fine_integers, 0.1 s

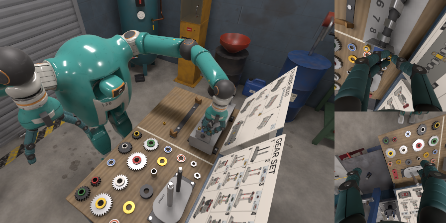R 418 -319 1205, 0 0 -100, 0 100 0, 126, tips 0 -75 146, 12 74 147, -12 74 147. L 611 189 978, -3 -2 -100, 84 54 -3, 1, tips 0 10 145, 12 -9 146, -12 -8 146. Base. Camera 845 -343 1629, -49 52 -70, 72 69 1
41773,-31882,120509,4,31411,72,12610,0,-7490,14558,1152,7364,14673,-1151,7364,14673,61128,18926,97818,-14983,-27489,530,117,0,991,14471,1151,-850,14603,-1152,-822,14594,0,0,0

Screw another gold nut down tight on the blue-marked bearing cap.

41773,-31894,120515,5,31408,77,12610,0,-7487,14559,1152,7360,14675,-1151,7360,14675,61148,18715,97818,-21492,-22770,453,0,0,278,14168,1151,-278,14386,-1152,-491,14471,-12,-3,1
